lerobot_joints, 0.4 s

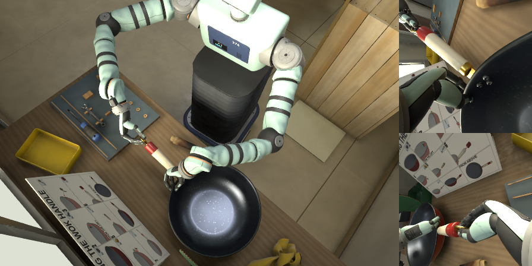R joints 85 59 -65 91 -84 41 -91, 638 -47 149, -7 99 -16, 68 -7 -73, 1, tips 10 33 103, 17 41 103, 3 53 106. L joints 76 36 -31 75 86 -91 -32, 701 138 82, 46 28 -84, -11 96 26, 0, tips 12 -34 103, 18 -43 105, 3 -44 103. Torso joints 130. Base. Camera 905 305 1070, -39 -20 -90, -55 83 6
{"right_j1.pos": 84.7, "right_j2.pos": 59.4, "right_j3.pos": -64.8, "right_j4.pos": 90.8, "right_j5.pos": -83.6, "right_j6.pos": 40.8, "right_j7.pos": -91.1, "right_grip.pos": 2, "right_thumb_x.pos": 9.9, "right_thumb_y.pos": 32.7, "right_thumb_z.pos": 103.5, "right_index_x.pos": 16.5, "right_index_y.pos": 40.9, "right_index_z.pos": 102.8, "right_middle_x.pos": 2.9, "right_middle_y.pos": 52.6, "right_middle_z.pos": 106.2, "left_j1.pos": 75.7, "left_j2.pos": 36.4, "left_j3.pos": -31.4, "left_j4.pos": 74.8, "left_j5.pos": 85.8, "left_j6.pos": -91.3, "left_j7.pos": -31.6, "left_grip.pos": 0, "left_thumb_x.pos": 12.4, "left_thumb_y.pos": -34.2, "left_thumb_z.pos": 103.1, "left_index_x.pos": 17.9, "left_index_y.pos": -42.6, "left_index_z.pos": 104.5, "left_middle_x.pos": 3.3, "left_middle_y.pos": -43.5, "left_middle_z.pos": 103.0, "t1.pos": 130.3, "forward.pos": 0.0, "left.pos": 0.0, "turn_left.pos": 0.0}

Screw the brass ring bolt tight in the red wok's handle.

{"right_j1.pos": 84.5, "right_j2.pos": 59.3, "right_j3.pos": -64.6, "right_j4.pos": 90.7, "right_j5.pos": -83.4, "right_j6.pos": 41.0, "right_j7.pos": -91.8, "right_grip.pos": 14, "right_thumb_x.pos": 9.6, "right_thumb_y.pos": 28.6, "right_thumb_z.pos": 103.4, "right_index_x.pos": 16.6, "right_index_y.pos": 45.3, "right_index_z.pos": 102.7, "right_middle_x.pos": 2.8, "right_middle_y.pos": 59.0, "right_middle_z.pos": 106.1, "left_j1.pos": 75.7, "left_j2.pos": 36.4, "left_j3.pos": -31.3, "left_j4.pos": 74.8, "left_j5.pos": 85.7, "left_j6.pos": -91.2, "left_j7.pos": -31.5, "left_grip.pos": 1, "left_thumb_x.pos": 20.2, "left_thumb_y.pos": -75.1, "left_thumb_z.pos": 71.1, "left_index_x.pos": 14.8, "left_index_y.pos": -16.5, "left_index_z.pos": 87.5, "left_middle_x.pos": 5.4, "left_middle_y.pos": -23.4, "left_middle_z.pos": 87.0, "t1.pos": 130.5, "forward.pos": 0.1, "left.pos": 0.0, "turn_left.pos": 0.0}
